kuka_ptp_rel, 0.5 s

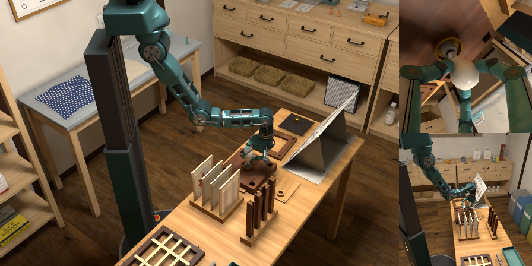R joints 3 21 73 0 -88 -162, 437 7 123, -51 23 -83, -78 29 56, 38, tips 0 -29 152, 22 13 152, -24 14 152. Torso joints 841. Base. Camera 342 -1400 1407, -6 77 -63, 100 4 -5

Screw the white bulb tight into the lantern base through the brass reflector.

PTP_REL {A1 -0.01, A2 0.10, A3 -2.32, A4 0.01, A5 2.24, A6 0.02}
GRIP(23.6)
